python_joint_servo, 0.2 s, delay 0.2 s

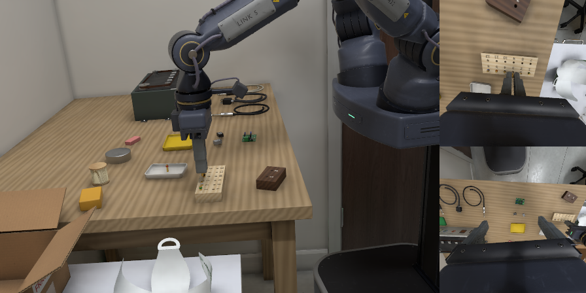R joints -49 38 -13 67 -8 89 39, 443 52 297, 0 0 -100, 0 100 0, 110. L joints 12 50 -3 61 -19 65 -17, 597 359 53, 0 0 -100, 18 98 0, 5. Torso joints 525. Camera 617 1196 397, -7 -94 -35, -99 10 -9
right.servo_j([-0.850, 0.665, -0.221, 1.162, -0.139, 1.545, 0.681])
right.gripper.move(0.110)
left.servo_j([0.211, 0.875, -0.052, 1.070, -0.332, 1.132, -0.289])
left.gripper.move(0.005)
torso.move(0.525)

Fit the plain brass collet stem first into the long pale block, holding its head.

left.servo_j([0.217, 0.888, -0.053, 1.071, -0.333, 1.116, -0.290])
left.gripper.move(0.000)
